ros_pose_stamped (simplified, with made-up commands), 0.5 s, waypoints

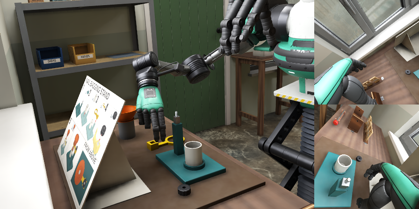R 541 -147 117, -1 1 -100, 42 91 0, 57, tips 15 11 124, 24 82 125, 6 82 125, -10 41 64, -22 40 58. L 492 161 383, 0 0 -100, -100 0 0, 96, tips 15 12 123, 21 -106 124, 4 -106 125, -13 -107 122, -28 -104 102. Camera 899 564 445, -43 -85 -29, -88 47 -8
right_pose: {position: {x: 0.5410, y: -0.1471, z: 0.1170}, orientation: {x: -0.212, y: -0.977, z: -0.003, w: 0.008}}
right_gripper: {position: 0.0567}
right_thumb: {thumb_x: 0.0153, thumb_y: 0.0106, thumb_z: 0.1242}
right_index: {index_x: 0.0239, index_y: 0.0823, index_z: 0.1254}
right_middle: {middle_x: 0.0061, middle_y: 0.0824, middle_z: 0.1251}
right_ring: {ring_x: -0.0099, ring_y: 0.0407, ring_z: 0.0642}
right_little: {little_x: -0.0219, little_y: 0.0398, little_z: 0.0579}
left_pose: {position: {x: 0.4916, y: 0.1606, z: 0.3832}, orientation: {x: 0.707, y: -0.707, z: 0.000, w: 0.000}}
left_gripper: {position: 0.0960}
left_thumb: {thumb_x: 0.0151, thumb_y: 0.0120, thumb_z: 0.1231}
left_index: {index_x: 0.0211, index_y: -0.1057, index_z: 0.1242}
left_middle: {middle_x: 0.0040, middle_y: -0.1063, middle_z: 0.1253}
left_ring: {ring_x: -0.0125, ring_y: -0.1069, ring_z: 0.1216}
left_little: {little_x: -0.0281, little_y: -0.1044, little_z: 0.1022}

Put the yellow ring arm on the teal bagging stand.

right_pose: {position: {x: 0.5096, y: -0.2669, z: 0.0592}, orientation: {x: 0.004, y: -1.000, z: 0.005, w: 0.003}}
right_gripper: {position: 0.0571}
right_thumb: {thumb_x: 0.0154, thumb_y: 0.0100, thumb_z: 0.1242}
right_index: {index_x: 0.0238, index_y: 0.0825, index_z: 0.1254}
right_middle: {middle_x: 0.0060, middle_y: 0.0825, middle_z: 0.1251}
right_ring: {ring_x: -0.0099, ring_y: 0.0406, ring_z: 0.0659}
right_little: {little_x: -0.0213, little_y: 0.0386, little_z: 0.0600}
left_pose: {position: {x: 0.4915, y: 0.1604, z: 0.3835}, orientation: {x: 0.707, y: -0.707, z: 0.000, w: 0.000}}
